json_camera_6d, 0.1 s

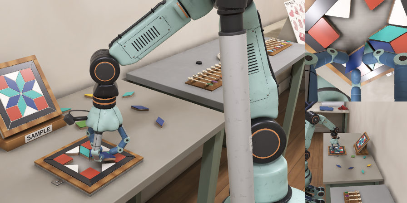R -131 145 1051, -5 92 40, 25 -37 89, 27, tips 0 -23 133, 18 10 133, -19 11 132. Base. Camera 597, 5 -91 -40
{"arm": {"position": [-0.131, 0.145, 1.051], "rotation": [-0.968, -0.146, 0.205, 0.246, -0.373, 0.895], "gripper": 0.027, "thumb": [0.000, -0.023, 0.133], "index": [0.018, 0.010, 0.133], "middle": [-0.019, 0.011, 0.132]}, "base": [0.000, 0.000, 0.000]}

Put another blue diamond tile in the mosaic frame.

{"arm": {"position": [-0.134, 0.146, 1.053], "rotation": [-0.961, -0.114, 0.253, 0.277, -0.328, 0.903], "gripper": 0.013, "thumb": [0.000, -0.020, 0.132], "index": [0.016, 0.008, 0.132], "middle": [-0.017, 0.008, 0.131]}, "base": [0.000, 0.000, 0.000]}
